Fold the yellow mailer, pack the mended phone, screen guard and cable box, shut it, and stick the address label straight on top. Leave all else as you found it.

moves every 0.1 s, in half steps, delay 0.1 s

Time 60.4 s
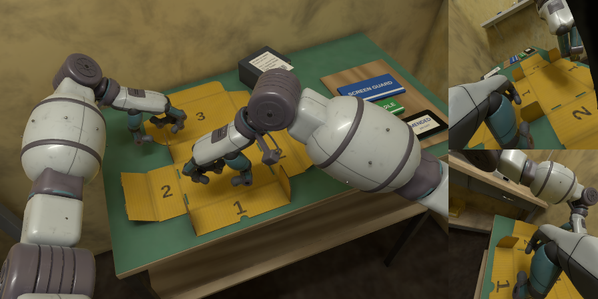C550 R479660352501600496400501505028t524524633i524592635m508554592e601647318 L440669401509599486405504468029t524476633i524408635m508446593e426617297

R464532395490450500500 L496552500496500504500
R467538411492458500500 L498542498
R480554441494472500500 L502524500
R489564472496484500500 L504512500502500502500
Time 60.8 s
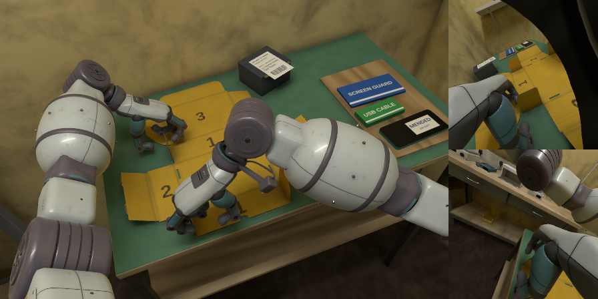C550 R472667332503600492404501472028t524524633i524592635m508554592e595649316 L439679401506598483405500468029t524476633i524408635m508446593e428618298

R496560490
R500546496
R500526500
hold
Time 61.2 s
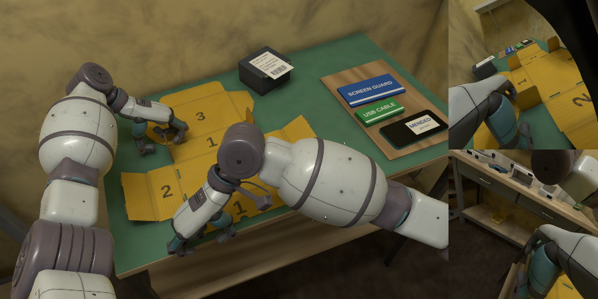C550 R471678330504599490405501468028t524524633i524592635m508554592e595652313 L439679402505599484405500468029t524476633i524408635m508446593e428618298

R500502500
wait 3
R500500500 L500500500
R500498500 L500498500
hold
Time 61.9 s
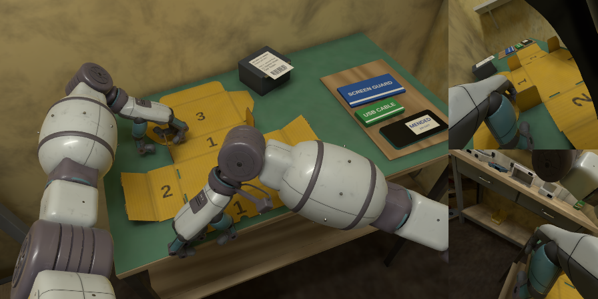C550 R471679330504599490405501468028t524524633i524592635m508554592e595652313 L439679402505599484405500468029t524476633i524408635m508446593e428618298

hold
hold
R498502508 L502502496
R493500516 L504502492500502500500
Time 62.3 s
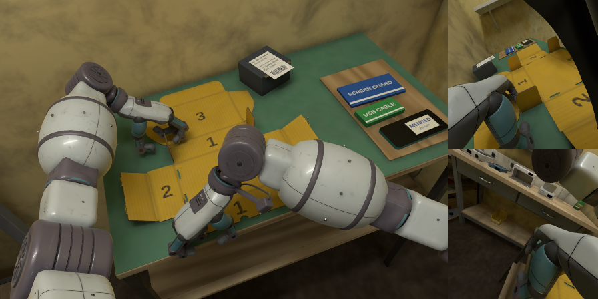C550 R471679330504599490405501468028t524524633i524592635m508554592e595652313 L439679401505599484405500468029t524476633i524408635m508446593e428619298

R493496518504500502500 L504498488502502500500
R493490516508500504500 L504490488506502502500
R493484518512500504500 L505484484510500504500
R493480522516500505500 L507480480512500504500
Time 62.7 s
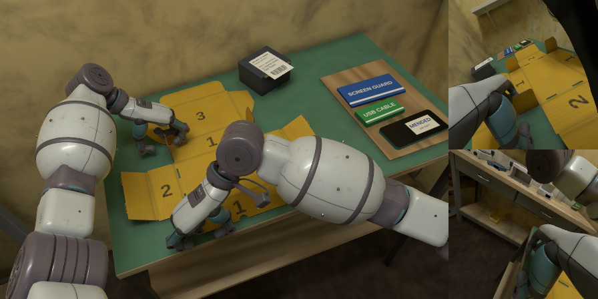C550 R469677334502600495405500468028t524524633i524592635m508554592e594651314 L440677399503599488405499469029t524476633i524408635m508446593e424622292

R491478528520500507500 L507478474516500505500
R489478534524500509500m500501501 L509478470518500505500
R487478542526500509500 L511480464520500505500
R484482548526502509500 L513482460522500505500e456530426
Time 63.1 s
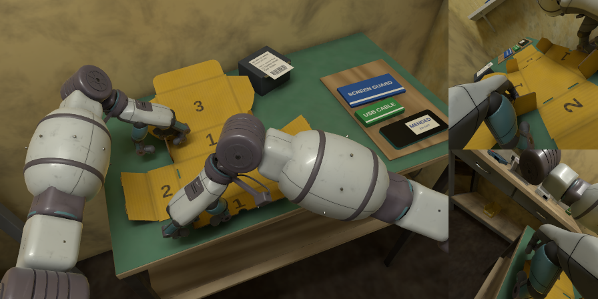C550 R467672341496599512406500467029t524524633i524592635m508554593e595648317 L442672394499600500405499468029t524476633i524408635m508446593e417628281

R482488551526502511500 L513490456522500507500
R482496555528502511500 L514496454524502507500
R482502555528500509500 L516504454522502507500
R482506553526500509500 L513508456522500505500
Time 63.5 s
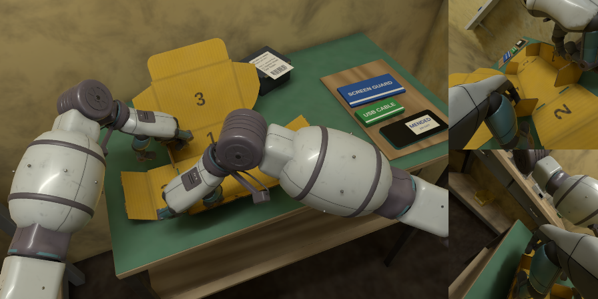C550 R463669352489594531405500467029t524525633i524592635m508555592e596647318 L444669386494598516405499468029t524476633i524408635m508446592e409634265

R484512550524500509500m500500502 L513512460520500505500
R487516542522502507500 L511516464518500505500
R489516532516502505500 L509518470516502505500
R493514520510500502500 L509522476514502504500
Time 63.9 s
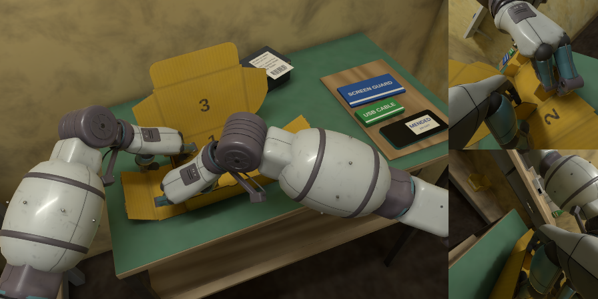C550 R460670361484588545405500468028t524525633i524592635m508554593e596648318 L447671379490595529405500468029t524476633i524408635m508446592e405638252

R496512512506500500500 L510520486508500502500
Rm500500501 L512516496504500502500
R500508502 L514512506
R502506498498500500500 L516512511
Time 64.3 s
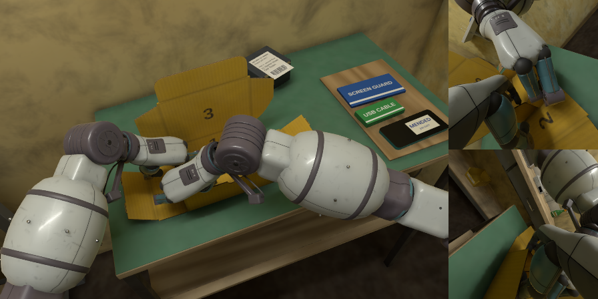C550 R460670362484587547405500468028t524525633i524592635m508554593e596648317 L449672378489593534405500469029t524476633i524408635m508446591e405640249

R507498482490500496500 L516514513500500500500m500500502
R513490464480500491500 L512516512m500500503
R518490451474500489500 L506518508
R518492445470500489500m501499501 L500520504m500499504
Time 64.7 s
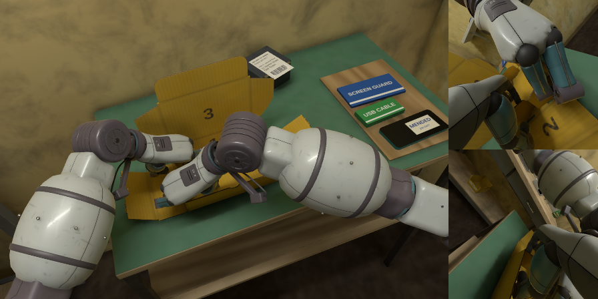C550 R462668355487592537405500468028t524524633i524592635m508554593e596647318 L452673380489593534405500469028t524476633i524408635m509447590e407641251

R520494441470500489500 Lm500499505
R522490441472500491500 L498520504m500499506
R523470459482500493500m500500499
R527446485m499501499 Lm500499507
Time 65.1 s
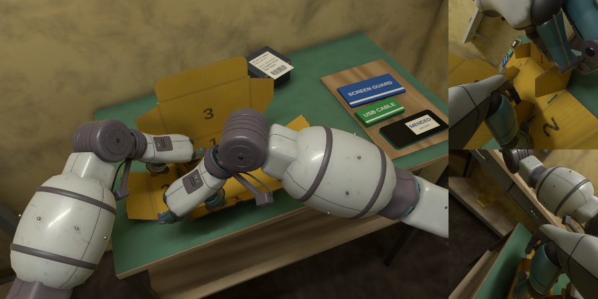C550 R467665343493597521405500468028t524524633i524592635m509554594e597647318 L452673380489593535405501469028t524476633i524408635m509446590e407641251

R542426505496500498500
R559422516494502498500 Lm499498507
R579430533494504500500
R593444545494504498500 Lm499498507
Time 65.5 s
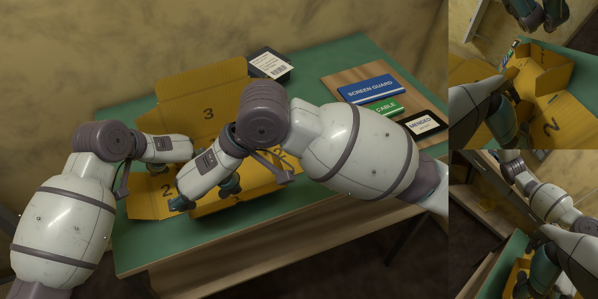C550 R479650346493598519405499469028t524524633i524592635m508554593e605642322 L452672380489593535405501469029t524476633i524408635m508446592e407641251

R600454549494504498500
R596458549494504498500
R588464547492506498500
R579466545 Lm500499507
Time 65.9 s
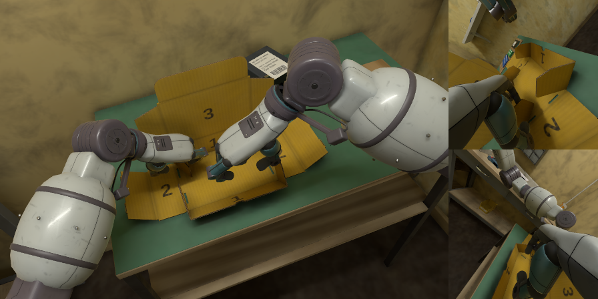C550 R499641355494599516404499472028t524524633i524592635m508554593e620636324 L452672380489593535405501469029t524476633i524408635m508446592e407641251

R569470538496504498500
R557476530496502498500
R531488519 L498524502
R510498510
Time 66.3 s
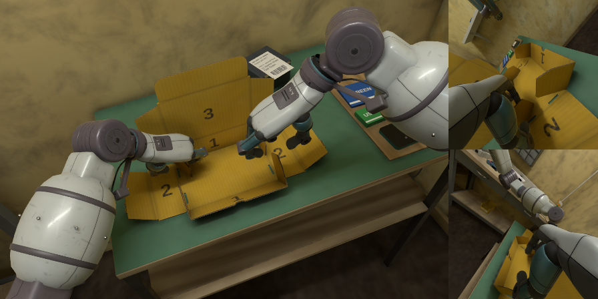C550 R511635360495599513403499474028t524524633i524592635m508554593e628633324 L452672380489593535405501469029t524476633i524408635m509446593e407641251

hold
Lm500499506
hold
hold
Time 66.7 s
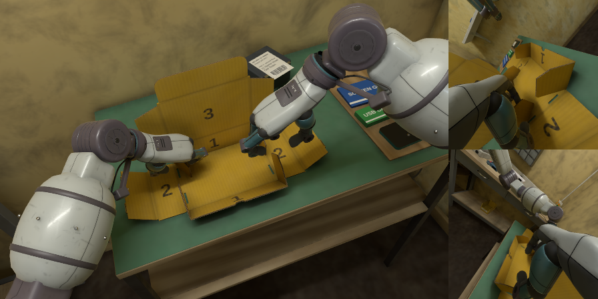C550 R511635361495599513403499474028t524524633i524592635m508554593e628632324 L452672380489593535405501469029t524476633i524408635m509446593e407641251

R498502506
R496502508
Lm499499506
hold
hold
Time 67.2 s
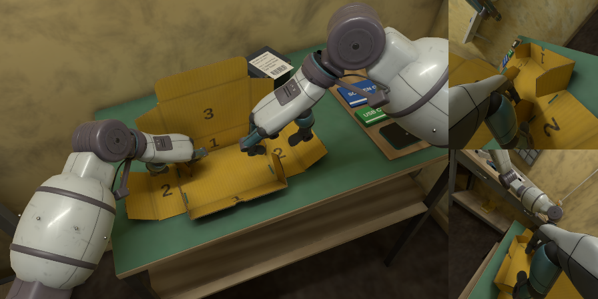C550 R511635361495599513403499474028t524524633i524592635m508554593e627632324 L452672380489593535405501469029t524476633i524408635m508446593e407641251

Rt503501501i500503502m500500501
Rt529517504i500521508m499502518
Rt554541496i502550506m497531552
Rt559565479i505572488m497593555 Lm500499505
Rt533577462i509557481m499630514
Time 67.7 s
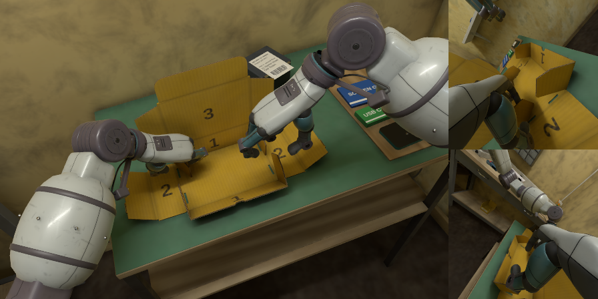C550 R511635361495599513403499474028t565548636i525627644m507566631e627632324 L452672380489593535405501469029t524476633i524408635m508446593e407641251

Rt498569457i510530484m501605481
Rt486542471i509511491
Rt487518488m500506494
Rt494504499i501486509m500489508
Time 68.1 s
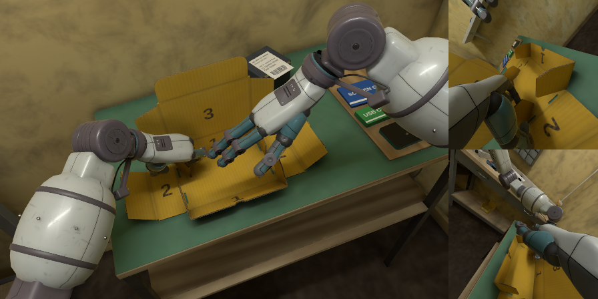C550 R511635361495599513403499474035t580625591i536672624m507688628e627632324 L452672380489593535405501469029t524476633i524408635m508446592e407641251

Rt501497503i497455516m500460519
Rt505493506i496440509m500436512
Rt505493506i497449498m500439501
Rt505494504i499470491m500458490
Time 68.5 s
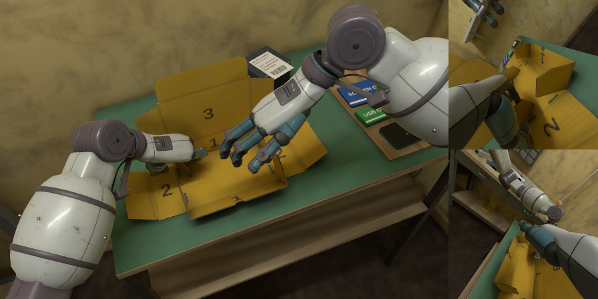C550 R511635361495599513403499474000t580622595i534621638m506634647e627632324 L452672380489593535405501469029t524476633i524408635m508446592e407641251

Rt503497502i500487494
hold
Rt501499501 Lm500499505
R500506502500502500500i499489495m500488495
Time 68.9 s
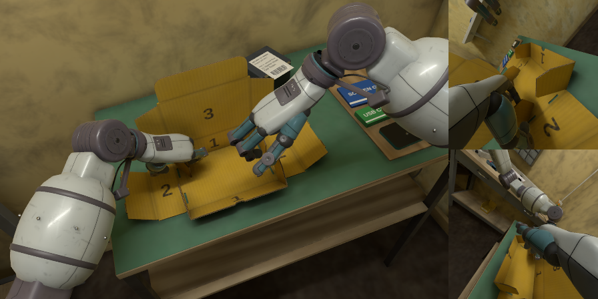C550 R511635361495599513403499474000t584618598i533601630m506606637e627632324 L452672380489593535405501469029t524476633i524408635m508446592e407641251

R504510502i499479488m501477487
R506514502498502500500i499475481m501471479
R506514502498502500500i500478476m500475473
R506516502i500482473m500479470
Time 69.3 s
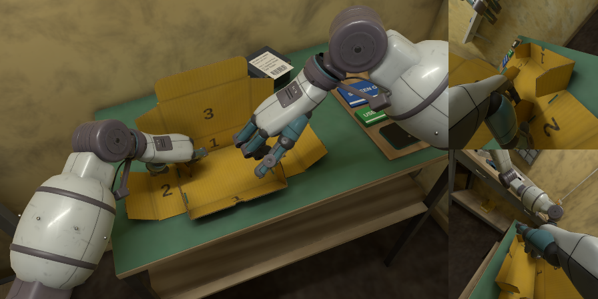C550 R512637361496599513403499475000t584618598i532577614m508579620e629633323 L452672380489593535405501469029t524476633i524408635m509446592e407641251

R506516502500502500500t499500500i501499499m499499498
R508516502t498501500i500499499m500499498
R508516502500502500500t496502499i500499498m500499498
R508516502498504500500t494503499i500498496m500498496 Lm500499506
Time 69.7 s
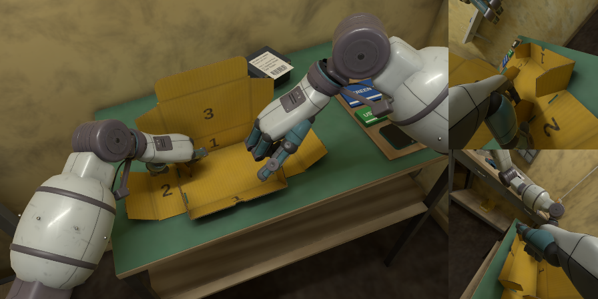C550 R514640361496599513403499476000t582618598i532569603m507569607e631634321 L452672380489593535405501469029t524476633i524408635m509446592e407641251

R510520500t494503499i500498496m500498495
R512522500500502500500t494503499i500499496m500499496
R512524500500502500500t495502499i500499496
R510522502498504500500t496502499i500499497m500499496
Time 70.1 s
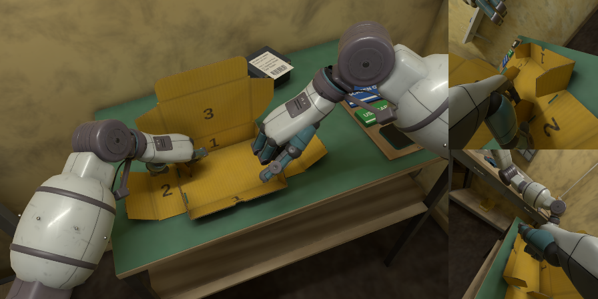C550 R516643360496599513402499478000t576622597i532566595m507566599e634636318 L452672380489593535405501469029t524476633i524408635m509446592e407641251

R510524502498504500500t497501499i500499497m500499497
R512524502500504500500m500499497
R512522500m500499498
R510520500500502500500t510496502i500498498m500497498
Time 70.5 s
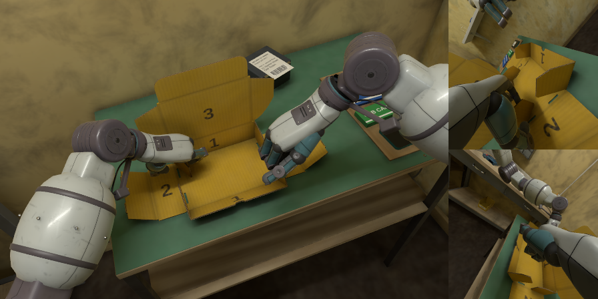C550 R519648360496599513402498481000t572623596i532565592m507565595e638638315 L452672380489593535405501469029t524476633i524408635m509446592e407641251

R510522502498504500500
R510524502t510496502i500498499
R510522502498502500500
R510522502500502500500t502499500
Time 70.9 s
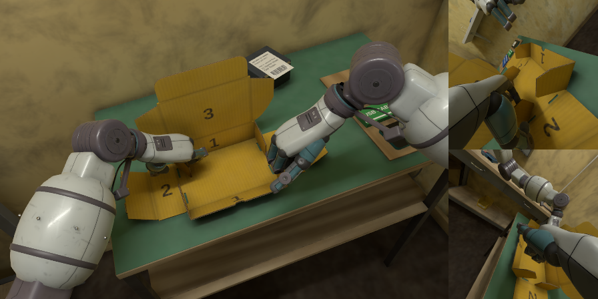C550 R521652360496599512401498483000t583619598i532563590m507562594e640639313 L452672380489593535405501469029t524476633i524408635m509446592e407641251

R510522502500504500500
R508522502
R506520504 Lm499499506
R504520506498502500500
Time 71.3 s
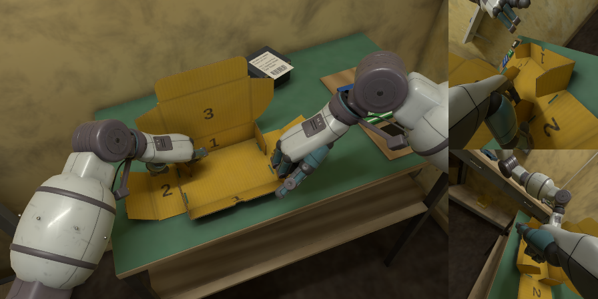C550 R523656360496599512401498485000t584618598i532562591m507562594e642640310 L452672380489593535405501469029t524476633i524408635m509446592e407641251

R502520508
R502518508
R502516508
R500516508500502500500
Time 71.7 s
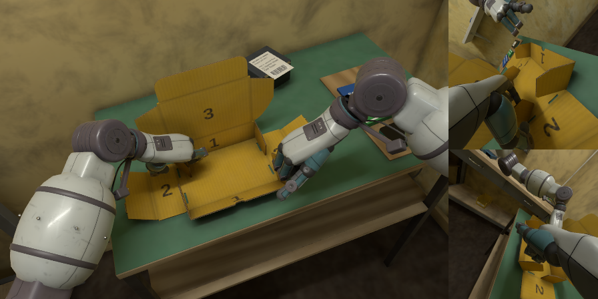C550 R524659361496599511401498486000t584618598i532562591m507562594e643641309 L452672380489593535405501469028t524476633i524408635m508446592e407641251

R500518508
R500516508 Lm500498505
R500514508
R498512508
